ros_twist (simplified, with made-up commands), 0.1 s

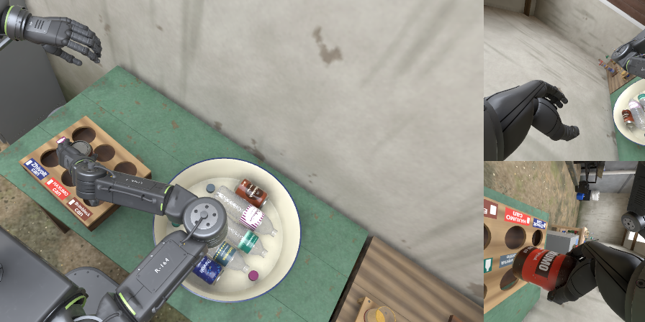R 388 173 224, 70 32 -64, -43 90 -2, 60, tips 13 5 105, 17 81 107, 3 75 105, -10 75 102, -23 76 91. L 471 153 538, 43 -44 -79, -27 77 -58, 45, tips 12 -11 104, 18 -68 105, 3 -68 105, -10 -69 102, -23 -70 91. Base. Camera 141 -340 1119, 50 14 -86, 54 -82 18

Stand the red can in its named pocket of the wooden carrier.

right_twist: {linear: {x: -0.052, y: 0.097, z: -0.136}, angular: {x: 0.00, y: -0.01, z: 0.04}}
right_gripper: {position: 0.045}
right_thumb: {thumb_x: 0.000, thumb_y: 0.000, thumb_z: 0.000}
right_index: {index_x: 0.000, index_y: 0.000, index_z: 0.000}
right_middle: {middle_x: 0.000, middle_y: 0.000, middle_z: 0.000}
right_ring: {ring_x: 0.000, ring_y: 0.000, ring_z: 0.000}
right_little: {little_x: 0.000, little_y: 0.000, little_z: 0.000}
left_twist: {linear: {x: -0.001, y: 0.003, z: 0.000}, angular: {x: 0.00, y: 0.00, z: 0.00}}
left_gripper: {position: 0.044}
left_thumb: {thumb_x: 0.000, thumb_y: 0.000, thumb_z: 0.000}
left_index: {index_x: 0.000, index_y: 0.000, index_z: 0.000}
left_middle: {middle_x: 0.000, middle_y: 0.000, middle_z: 0.000}
left_ring: {ring_x: 0.000, ring_y: 0.000, ring_z: 0.000}
left_little: {little_x: 0.000, little_y: 0.000, little_z: 0.000}
cmd_vel: {linear: {x: 0.000, y: 0.000}, angular: {z: 0.00}}
